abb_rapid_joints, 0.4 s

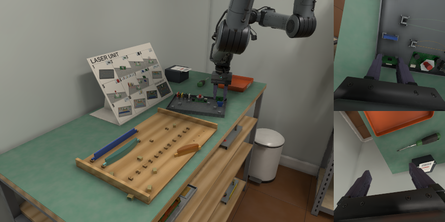R joints -9 -6 41 109 -55 -66 15, 398 -401 204, 48 -1 -88, 1 100 0, 94. L joints 6 3 -57 74 -24 -73 14, 261 -46 35, 0 1 -100, 91 41 0, 37. Torso joints 728. Base. Camera -256 975 499, 58 -69 -44, -76 -64 0
T_ROB_R: MoveAbsJ [-9.3,-6.4,41.1,109.4,-54.6,-65.8,15.4], vmax, fine, tool0;
T_ROB_R: g_MoveTo 94.0;
T_ROB_L: MoveAbsJ [6.2,3.5,-57.3,73.6,-23.9,-72.9,14.4], vmax, fine, tool0;
T_ROB_L: g_MoveTo 36.8;
Set_torso [727.9];
Set_base [0.0,0.0,0.0];

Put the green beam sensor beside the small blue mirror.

T_ROB_R: MoveAbsJ [-9.3,-6.4,41.1,109.4,-54.7,-65.8,15.4], vmax, fine, tool0;
T_ROB_L: MoveAbsJ [6.2,3.6,-57.4,73.6,-24.0,-72.7,14.1], vmax, fine, tool0;
T_ROB_L: g_MoveTo 51.8;
Set_base [0.0,-0.1,0.0];
